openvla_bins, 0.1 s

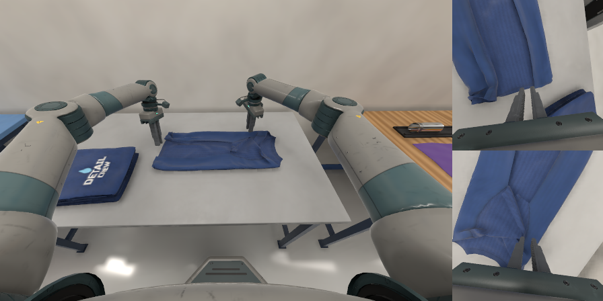R 132 -124 847, 0 62 78, -34 -73 59, 18. L -351 -43 783, 0 88 47, -9 47 -88, 16. Base. Head 0 48. Camera 1434, 0 -67 -75

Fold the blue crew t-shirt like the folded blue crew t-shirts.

126 129 125 128 130 131 36 129 127 127 130 130 130 31 128 128 128 128 128
